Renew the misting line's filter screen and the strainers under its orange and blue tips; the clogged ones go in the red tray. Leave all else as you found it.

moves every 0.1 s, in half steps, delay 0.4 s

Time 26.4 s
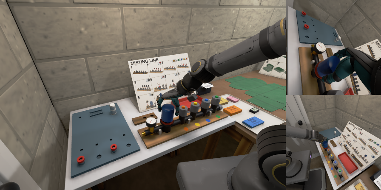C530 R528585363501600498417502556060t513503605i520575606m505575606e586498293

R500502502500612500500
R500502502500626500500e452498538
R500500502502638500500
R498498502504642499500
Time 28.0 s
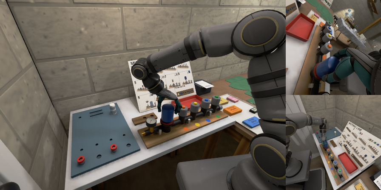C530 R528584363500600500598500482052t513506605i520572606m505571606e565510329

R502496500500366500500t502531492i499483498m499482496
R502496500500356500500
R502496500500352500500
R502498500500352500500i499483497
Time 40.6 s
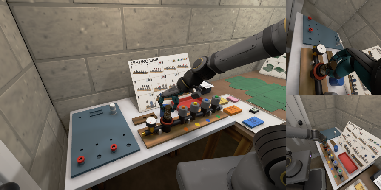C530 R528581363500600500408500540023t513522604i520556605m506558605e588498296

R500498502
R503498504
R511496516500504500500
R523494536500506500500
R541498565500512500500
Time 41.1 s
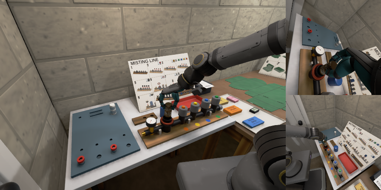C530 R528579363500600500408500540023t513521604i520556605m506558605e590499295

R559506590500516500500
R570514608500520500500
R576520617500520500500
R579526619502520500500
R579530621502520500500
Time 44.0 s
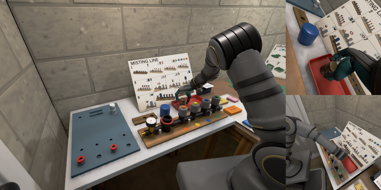C530 R557602409500600500423500564042t513512604i520566605m506566605e557515332

R496460499
R473444497
R442442493
R408452488
R383466484e469486455
R366478482e463494458
R362486482e458502463
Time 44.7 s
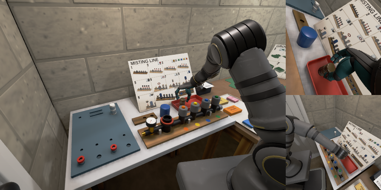C530 R556597409500600500423500564042t513512604i520566605m506567605e557513329

R360490481e459506469
R360492481e458510474
R360494481e455516476
R360496481e451522479
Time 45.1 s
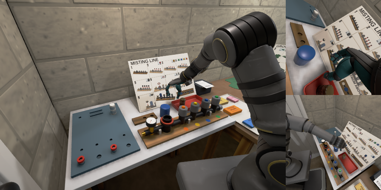C530 R540591407500600500423500564042t513512604i520566605m506567605e553510322

R360498481e447530482
R360498481e446534484
R360500481e445542488
R360500481e445548490
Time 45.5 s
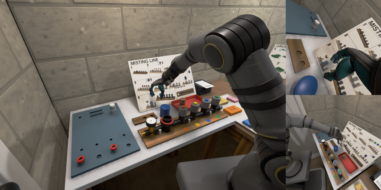C530 R517589404501600500423501564042t513512604i520566605m506567605e546512318

R360502481e444556495
R362504482
R372506482
R389506485
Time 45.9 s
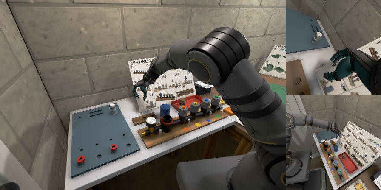C530 R494589400501600499423501564042t513512604i520566605m506567605e538517315

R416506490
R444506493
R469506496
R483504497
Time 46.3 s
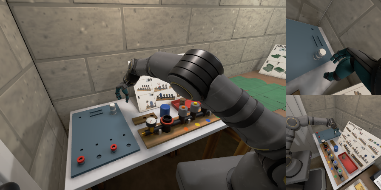C530 R472590397501600499423501564042t513512604i520566605m506567605e529527315

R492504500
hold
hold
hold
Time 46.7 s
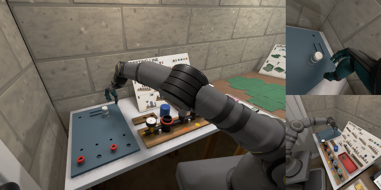C530 R460591395501600500423501564042t513512604i520566605m506567605e525534317

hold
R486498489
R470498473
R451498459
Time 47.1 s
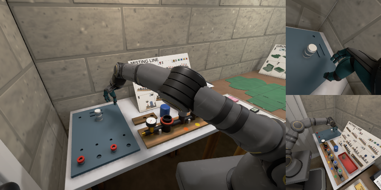C530 R459592395500600500423500564042t513512604i520566605m506567605e525534317

R444498452
R449500457
R461498467
R475498478
R487498488
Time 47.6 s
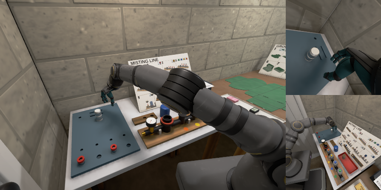C530 R455592392500600500423500564042t513512604i520566605m506567605e524535316

R495498495
R498498498
hold
hold
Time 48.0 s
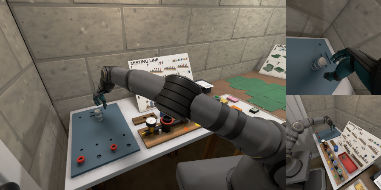C530 R447592386500600500423501564042t513512604i520566605m506567605e522538313

hold
R495500493
R487500486
R482500483
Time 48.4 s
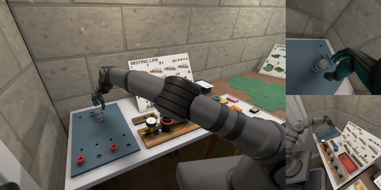C530 R446592385500600500423500564042t513512604i520566605m506567605e521538313

R483498487
R488498492
R493498495
R497498496500500502500
hold
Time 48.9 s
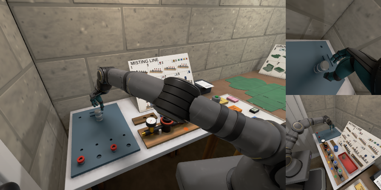C530 R445592383500600500423500564042t513512604i520566605m506567605e521539313

hold
hold
hold
R502512500
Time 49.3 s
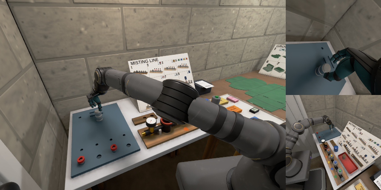C530 R443592382500600500423500564042t513512604i520566605m506567605e521540313

R502526500e493514495
R502536500
R502536500
R502530502
R502522502t500504500i500497500m500497500
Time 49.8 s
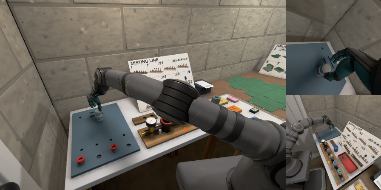C530 R443592382500600500423500564042t513512604i520566605m506567605e521540312

Rt500509500i500492500m500492500
R502508500t500506500i500493500m500493500
Rt500506499i500498499m500498499
Rt500501500i500498500m500499500
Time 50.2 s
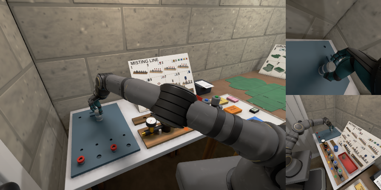C530 R443598382500600500423500564042t513512604i520566605m506567605e520542312

Rt500503500i500495500m500496500
Rt500503500i500496500
Rt499500500i500498500m499500500
Rt500507498m500499499
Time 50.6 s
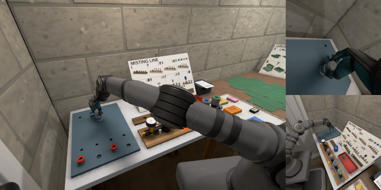C530 R443600382500600500423500564028t513519604i520560605m506560605e519543312

R506488501t501513497i499496499m500496498
R514472499t502517496i499493498m500493498
R539454492t502515496
R574444483i499492498m500491498
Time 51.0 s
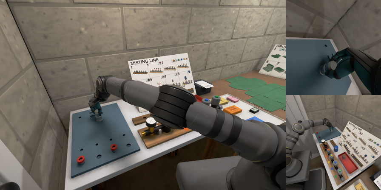C530 R443600382500600500423500564026t513519605i520557605m505559605e519543312

R609446474m500491497
R633452470e559386435
R642460466500500498500t501515496
R646464465
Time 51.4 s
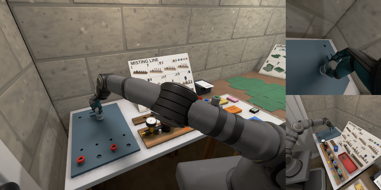C530 R444597382499600500423500564023t513522604i520557605m505559605e520540310

R648468465
R648470467
R648472467e619422474
R648472467e633432480
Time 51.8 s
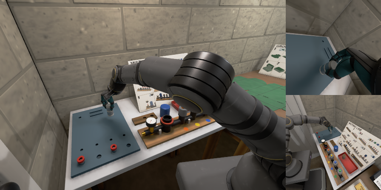C530 R463588378499600501423499564023t513522604i520557605m506558605e529522301

R633476470e635444492
R605486475
R580494482
R564500485497500496500
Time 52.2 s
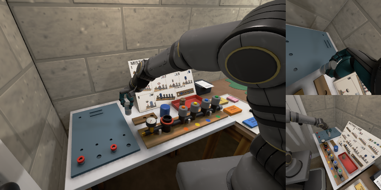C530 R486583372499600501423498564023t513522604i520557605m506558605e546506295

R559496488
R560492486t500513497i499494499m500493498
R578488485t500510498i499495499m500495499e470514422
R592488480e458520412
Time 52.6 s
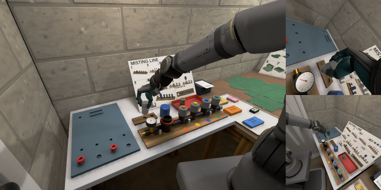C530 R504580368499600501423499564023t513522604i520557605m506558605e566499295

R586490481t500512497m499494498e456524423
R566494485t501514496i499494498m499492497e461522447
R541498492t501516496i499493498e472516471
R526502497e479510486
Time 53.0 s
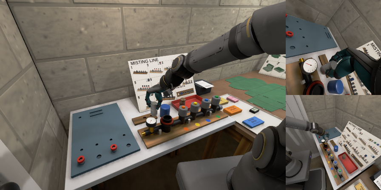C530 R514579365500600500423500564024t513521604i520557605m506559605e567499287

Rt501510497i499496499m500494498e487506494
R508502500
R504502501
hold
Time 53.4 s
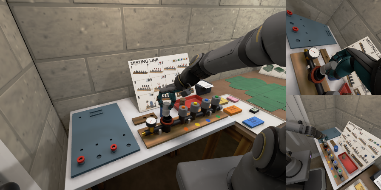C530 R526578363500600501423500564023t513522604i520556605m505558605e561502277

hold
hold
R502502502
R500512500
